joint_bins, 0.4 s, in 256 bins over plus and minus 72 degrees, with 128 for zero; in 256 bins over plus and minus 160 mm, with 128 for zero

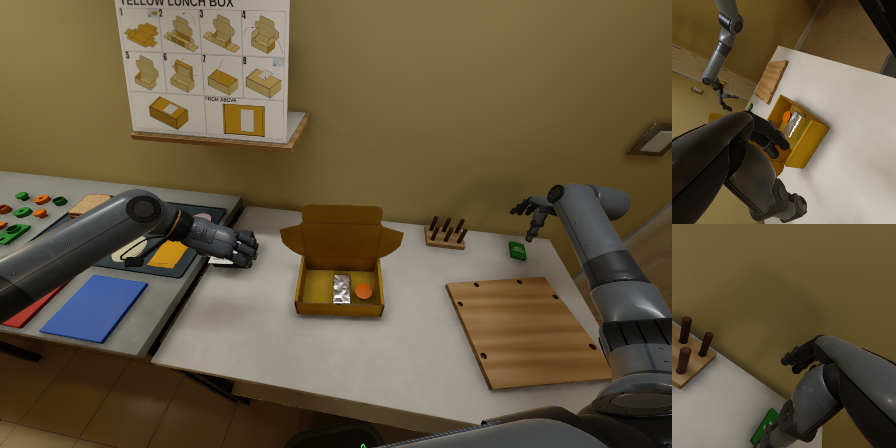R joints 15 54 9 63 54 -55 -6, 566 -670 951, 6 2 -100, 95 -29 5, 94, tips 17 -9 123, 29 102 125, 6 102 125, -18 102 121. L joints 34 71 -37 114 106 -62 -81, 521 181 1010, 33 -13 -94, 35 94 0, 60, tips 16 -8 124, 27 -85 124, 6 -85 125, -16 -85 121. Torso joints 747. Base. Camera 130 -12 1502, 68 -10 -72, -15 -99 0

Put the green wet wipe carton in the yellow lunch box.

142 130 121 107 116 131 141 249 128 128 128 128 128 128 128 128 128 128 128 128 128 128 129 127 130 127 126 162 128 128 128 128 128 128 128 128 128 128 128 128 128 128 128 128
